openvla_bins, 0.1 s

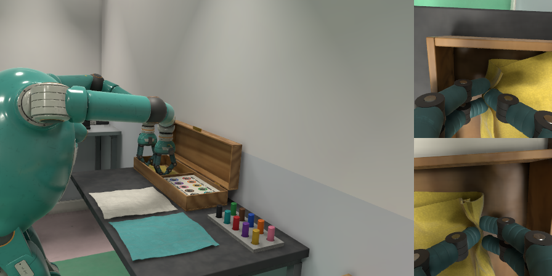R -184 151 1607, -7 98 20, -88 4 -48, 0, tips 0 -11 143, 12 4 145, -12 6 146. L -280 118 1740, -8 98 18, 87 -2 49, 0, tips 0 10 143, 12 -1 145, -12 -1 144. Base. Camera 508, 6 -98 -19

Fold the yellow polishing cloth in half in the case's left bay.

127 129 128 128 128 128 0 128 128 128 128 128 128 128 128 128 129 130 129 130 129 124 0 128 128 128 128 128 128 128 128 128 128 128 128
